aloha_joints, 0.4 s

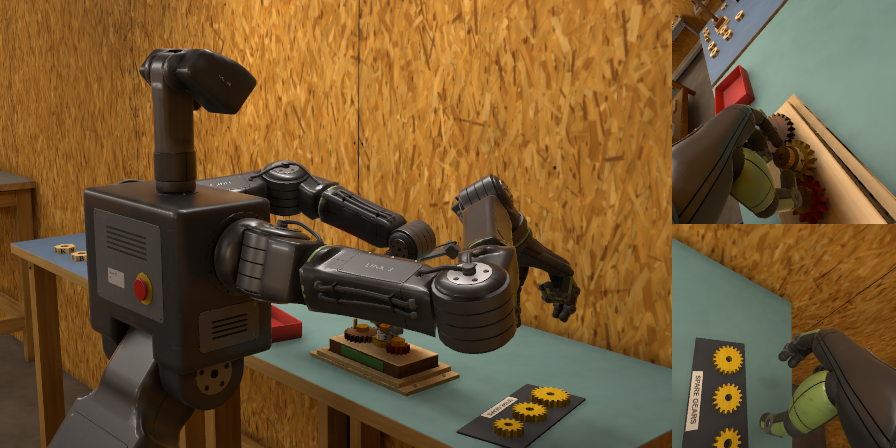R joints 77 85 -60 124 -115 84 -122, 427 -396 1041, 3 -1 -100, 94 -35 4, 67, tips 15 6 124, 24 88 125, 6 88 125, -10 40 66, -21 39 59. L joints 97 -12 -105 73 90 -110 159, 436 -51 926, -2 0 -100, -23 -97 1, 17, tips 17 -25 106, 17 -69 108, 6 -44 73, -10 -40 65, -22 -40 58. Torso joints 401. Base. Camera -696 -1158 1453, 66 72 -20, 74 -67 0
[1.692, -0.207, -1.841, 1.280, 1.565, -1.928, 2.767, 0.18, 0.017, -0.025, 0.106, 0.017, -0.069, 0.108, 0.006, -0.044, 0.073, -0.010, -0.040, 0.065, -0.022, -0.040, 0.058, 1.338, 1.486, -1.048, 2.168, -2.007, 1.460, -2.135, 0.69, 0.015, 0.006, 0.124, 0.024, 0.088, 0.125, 0.006, 0.088, 0.125, -0.010, 0.040, 0.066, -0.021, 0.039, 0.059, 0.401, 0.000, 0.000, 0.000]

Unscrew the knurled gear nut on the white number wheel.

[1.666, 0.037, -1.773, 1.756, 1.099, -1.704, 2.139, 0.18, 0.016, -0.025, 0.106, 0.017, -0.069, 0.108, 0.006, -0.044, 0.074, -0.010, -0.040, 0.066, -0.022, -0.040, 0.060, 1.337, 1.487, -1.048, 2.168, -2.007, 1.458, -2.136, 0.69, 0.015, 0.006, 0.124, 0.024, 0.088, 0.125, 0.006, 0.088, 0.125, -0.010, 0.040, 0.066, -0.021, 0.039, 0.059, 0.401, 0.000, 0.000, 0.000]
